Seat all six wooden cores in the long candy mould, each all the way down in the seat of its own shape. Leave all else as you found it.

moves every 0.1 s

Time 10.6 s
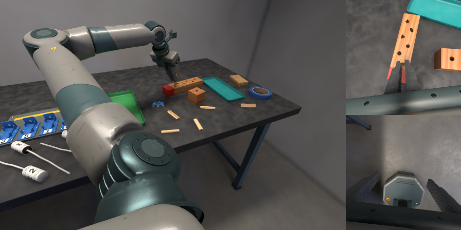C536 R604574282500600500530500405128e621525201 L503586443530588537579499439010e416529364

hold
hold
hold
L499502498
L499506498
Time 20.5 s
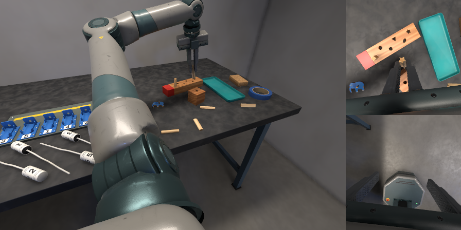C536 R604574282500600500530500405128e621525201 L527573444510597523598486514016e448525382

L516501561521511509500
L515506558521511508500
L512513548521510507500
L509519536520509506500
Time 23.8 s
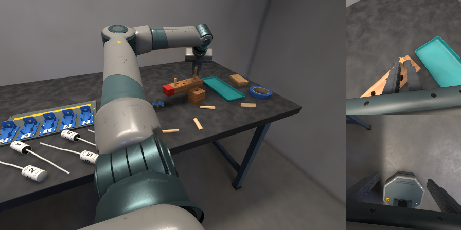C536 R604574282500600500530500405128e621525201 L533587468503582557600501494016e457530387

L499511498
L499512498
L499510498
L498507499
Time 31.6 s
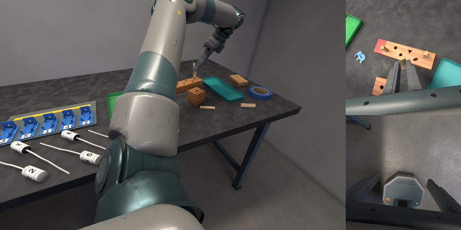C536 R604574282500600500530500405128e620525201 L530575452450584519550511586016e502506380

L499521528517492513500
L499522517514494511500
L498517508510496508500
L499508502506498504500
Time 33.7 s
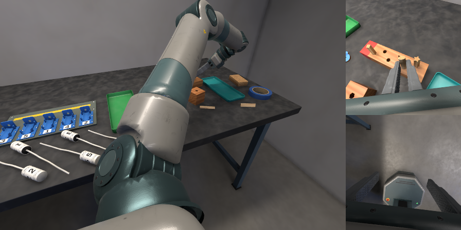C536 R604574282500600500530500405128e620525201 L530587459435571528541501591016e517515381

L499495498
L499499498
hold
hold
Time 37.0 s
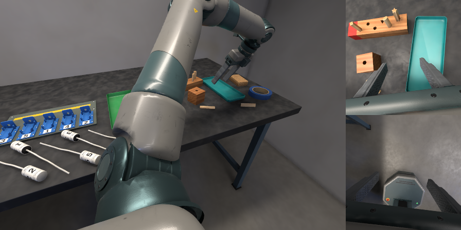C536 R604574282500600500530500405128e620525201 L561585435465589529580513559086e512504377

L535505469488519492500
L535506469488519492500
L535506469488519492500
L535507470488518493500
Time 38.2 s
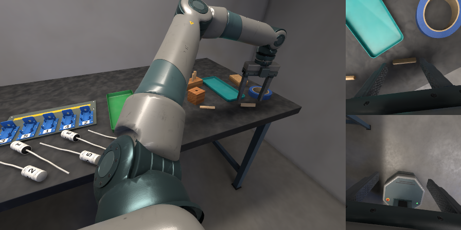C536 R604574282500600500530500405128e620525201 L591598410499600501600501496086e512513381

hold
hold
L499499498
hold
hold
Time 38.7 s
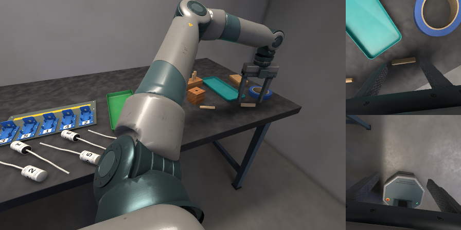C536 R604574282500600500530500405128e620525201 L591599410500600500600500494086e512515382

L500507499
L500514498
L500518498
L500514499
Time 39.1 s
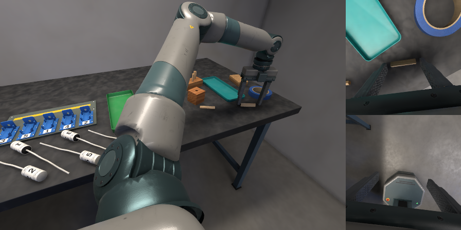C536 R604574282500600500530500405128e620525201 L592603410500600500600500494086e512516383

L499508499
hold
hold
L499499499500500500460
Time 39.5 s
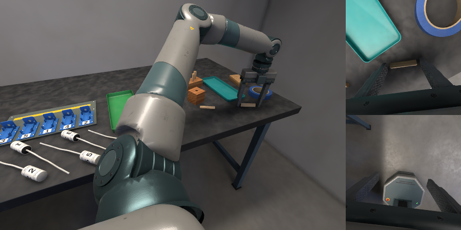C536 R604574282500600500530500405128e620525201 L591605410500600500600500494085e513517383

L499499499500500500460
L499499499500500500460
L499498498500500500490
L499497499500501500490
L495488501500502500490
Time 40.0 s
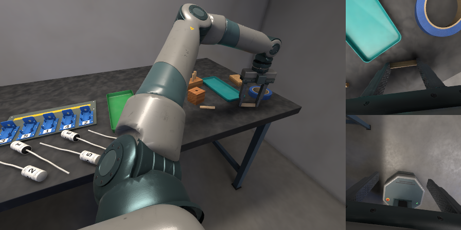C536 R604574282500600500530500405128e620525201 L591605410500600500600500493069e513517383

L489477505500504500500
L477471512501505500500
L464471519501506500500
L455475525500506500500
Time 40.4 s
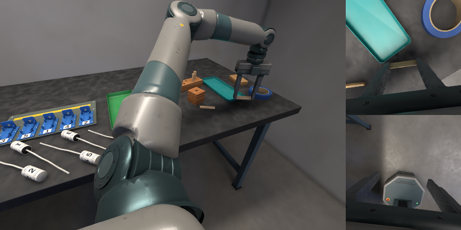C536 R604574282500600500530500405128e620525201 L583596415500600500599500487069e506515384

L450480528500506500500
L449484529500505500500
L448487529500505501500
L448488529500505501500
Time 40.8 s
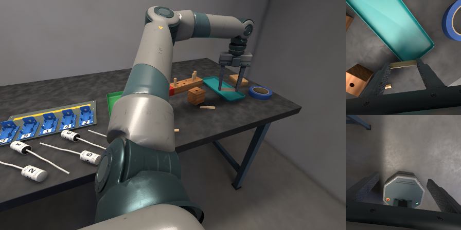C536 R604574282500600500530500405128e620525201 L566591425501600500598499481069e491518387

L448489529500506501500
L448490529500506501500
L447491530501506501500
L447492530501505501500
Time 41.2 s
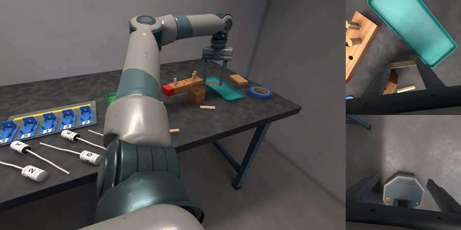C536 R604574282500600500530500405128e620525200 L549588436501600500597499474069e478524389

L447494530501506501500
L447496530500506501500
L448498529500506501500
L453502526501505501500
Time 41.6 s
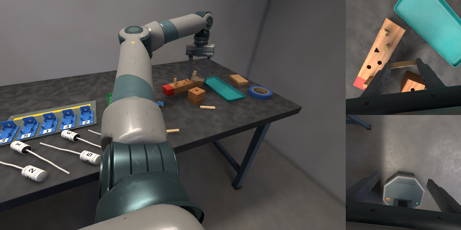C536 R604574282500600500530500405128e620525200 L532587446501600499594499467069e469531390

L461506521501505501500
L473510514501505501500
L483513508501505501500
L491510503501504501500
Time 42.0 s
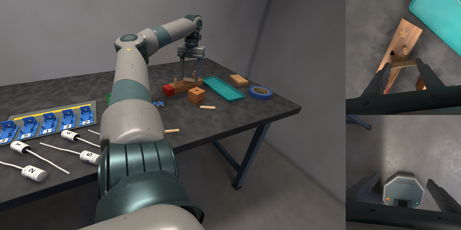C536 R604574282500600500530500405128e621525200 L523591452500600500592500462069e465537390

hold
hold
hold
L499502498
L499506497499500499500
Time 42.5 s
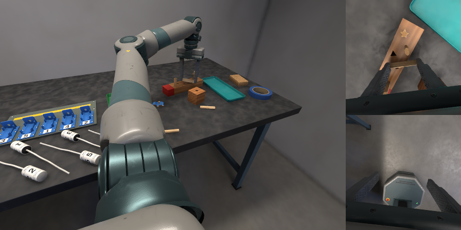C536 R604574282500600500530500405128e621525200 L522592452500600500592500460069e465538390

L499508497
L499506498
hold
hold
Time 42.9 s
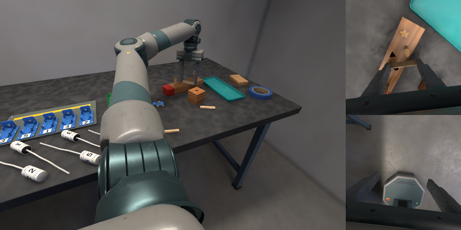C536 R604574282500600500530500405128e621525200 L522595452501600499592499460069e464540390

hold
L498499498501500500513
hold
hold
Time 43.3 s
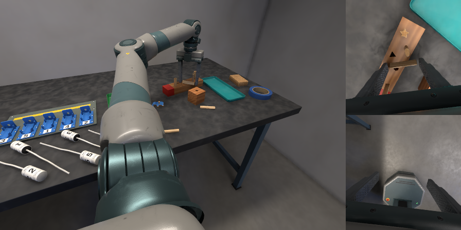C536 R604574282500600500530500405128e621525200 L522595452500600500592500460082e464541391

L499498498500500500500
L499496498
L499488498
L499481498500501501500
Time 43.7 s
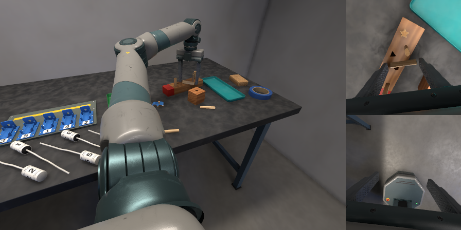C536 R604574282500600500530500405128e621525200 L522593452500600500592500460082e464540390

L499479498500504504500
L498484498501507507460
L498488498501511511460
L498490498502515514460
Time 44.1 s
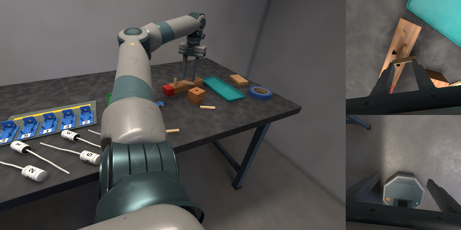C536 R604574282500600500530500405128e621525200 L522588452491600501587508452042e468532390

L498490498502517516477
L498490498502518517500
L498490497501517517500
L499491496501517517500
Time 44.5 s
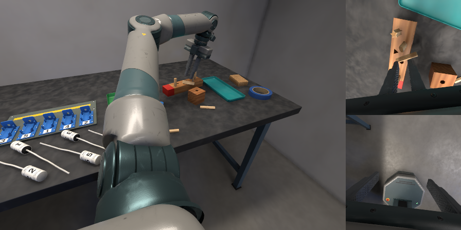C536 R604574282500600500530500405128e620525200 L522585452472596506572525436023e477524389

L499492495502517516500
L500494494502518516500
L500496493502518516500
L500497492502518517500
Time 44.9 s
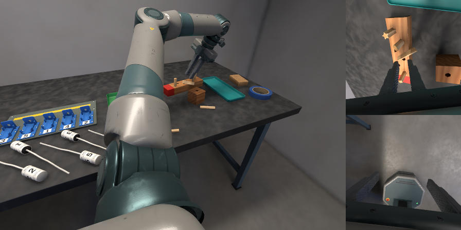C536 R604574282500600500530500405128e620525201 L522584450457589516551539423023e482519387

L500499492502517517500
L501499493501517516500
L501501493501517516500
L501501494501518516500
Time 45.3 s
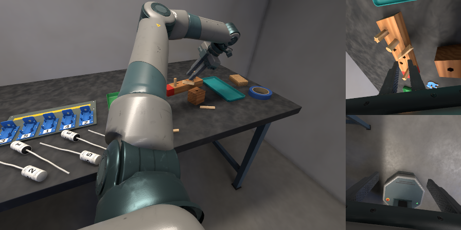C536 R604574282500600500530500405128e620525201 L522584448445578528526548416023e487516386

L501501493502518517500
L501501494502517517500
L502501494502517516500
L501503495501517516500
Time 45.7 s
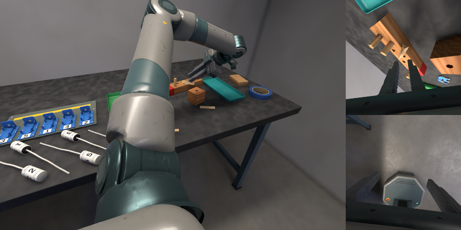C536 R604574282500600500530500405128e620525201 L523585447437565542498553415023e491514385

L502503496501518516500
L502504498501517516500
L502504499501515514500
L502504500501512512500
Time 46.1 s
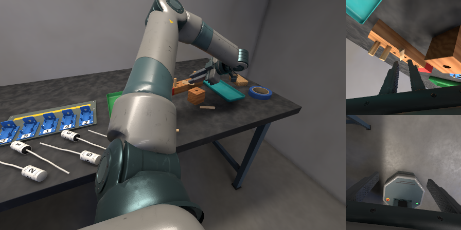C536 R604574282500600500530500405128e620525201 L524587446436553555472551419023e494512384

L501503500
hold
hold
hold
L501506503501500500500
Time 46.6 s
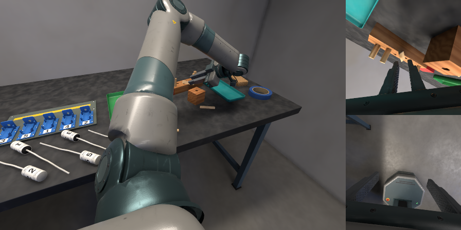C536 R604574282500600500530500405128e620525201 L524588446436550558466550420023e496512384

L503512507
L504515509501501500500
L503512507
hold
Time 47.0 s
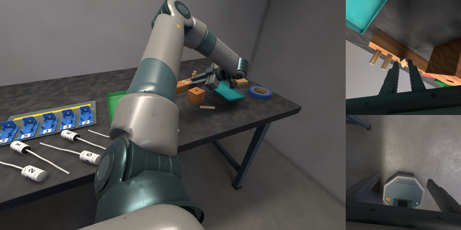C536 R604574282500600500530500405128e620525201 L525593449436549559465550421023e499515385

hold
hold
L499499499500500500477
hold
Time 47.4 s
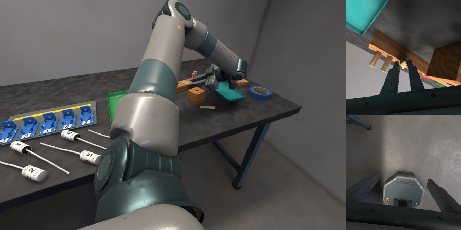C536 R604574282500600500530500405128e620525201 L526594450437550559465550421013e500515385

hold
hold
L499498499500500499500
L499494499499499495500
L499489499498498490500
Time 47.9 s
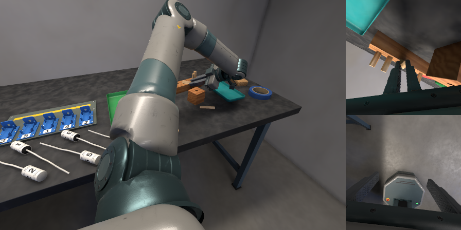C536 R604574282500600500530500405128e620525201 L525593450437550559466551421013e499515385

L498485499497496484500
L497484499497495480500
L497484499496495478500
L497484500496495477500
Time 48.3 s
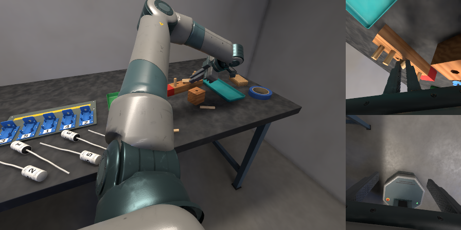C536 R604574282500600500530500405128e620525201 L525589450447565554481553417013e486515386

L497485501496495477500
L497485501496495477500
L497485502496494477500
L496485503496494477500
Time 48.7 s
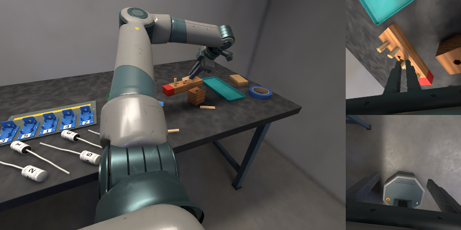C536 R604574282500600500530500405128e620525201 L524584451464581547501551414013e470520386

L495486504496494477500
L495486504496495477500e467529501
L496487504496495477500e470516497
L496487505496495477500e471502492
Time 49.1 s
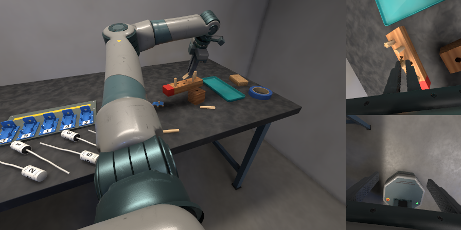C536 R604574282500600500530500405128e621525200 L523580452486590541520543412013e457529387

L495487506496495477500e472499491
L494488507496495477500
L494489508496494477500
L494490509496494477500
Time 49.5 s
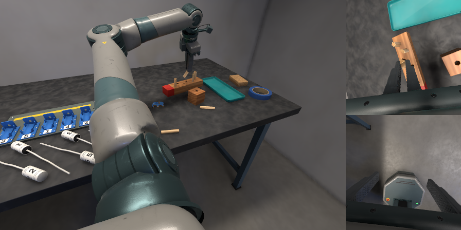C536 R604574282500600500530500405128e621525201 L522576455509593536535531412013e447530383

L494492509496495477500
L493494510496495477500
L494500509496495476500
L495506507496495477500
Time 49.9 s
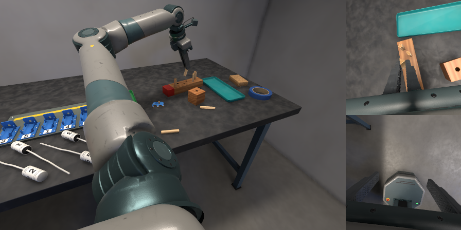C536 R604574282500600500530500405128e621525201 L520575459532589532547515413013e438531380

L497512504497495480500
L498513501497496484500
L500510499
L499504499499499495500
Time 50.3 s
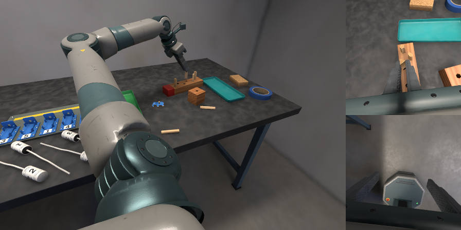C536 R604574282500600500530500405128e621525200 L520579460548582531553501415013e431534376

hold
hold
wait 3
L500498499
L501498499
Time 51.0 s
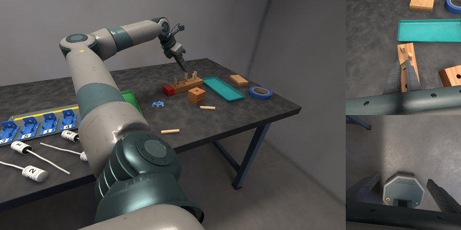C536 R604574282500600500530500405128e621525200 L520580460549582531553500415013e430534376

hold
hold
hold
L499503498500501500500
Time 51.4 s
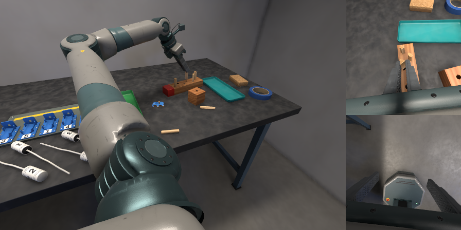C536 R604574282500600500530500405128e621525200 L520580460549582531553500415013e431534376

L498506498
L498507498501501500500
L498506498
L499506498
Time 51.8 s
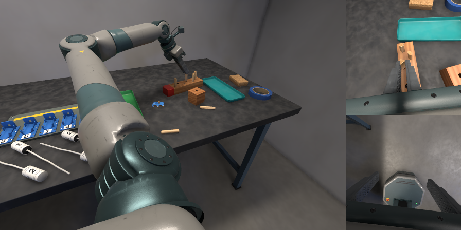C536 R604574282500600500530500405128e621525200 L519583460549582531552501415013e430535376

L499505498
L500504499
hold
hold
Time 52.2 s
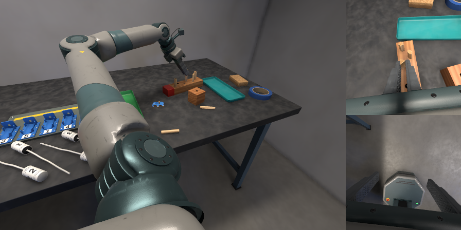C536 R604574282500600500530500405128e621525200 L520584460549582531552501415013e430535376

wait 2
L499502498
L499505498
L499510499
L499511499
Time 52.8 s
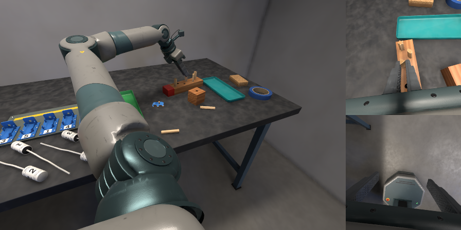C536 R604574282500600500530500405128e621525201 L520586460549582531552501415013e429535376

L499510499
L500507499
hold
hold
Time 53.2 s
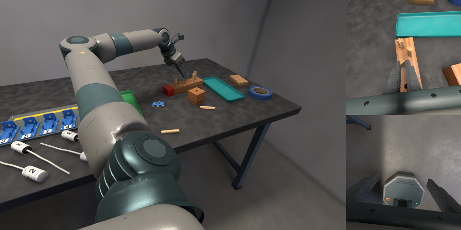C536 R604574282500600500530500405128e621525201 L520589460549581531552501415013e429536376

hold
L499501499499500500510
L499501499499500500508
hold
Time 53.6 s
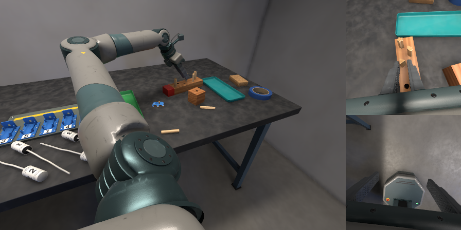C536 R604575282500600500530500405128e621525200 L519590460549582530552500415021e430536376

L500498499
L499495498
L497486497
L495477495500500501500
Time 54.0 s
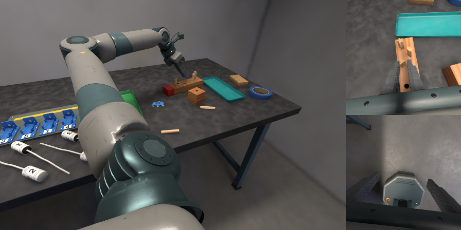C536 R604574282500600500530500405128e621525200 L519588460549582530552500415021e429536376

L496472489500502505500
L499474483498503510509
L504481476497505515500
L508489472495506520500
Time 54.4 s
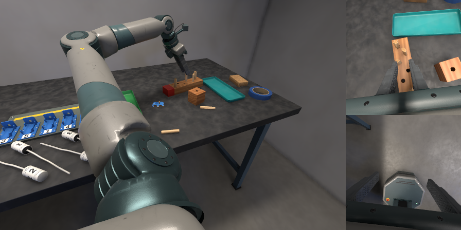C536 R604574282500600500530500405128e621525201 L519580454540588527549504413030e432533376

L511495469495506522500
L511498469495506523500
L511499469495507523500
L511500470495507523500
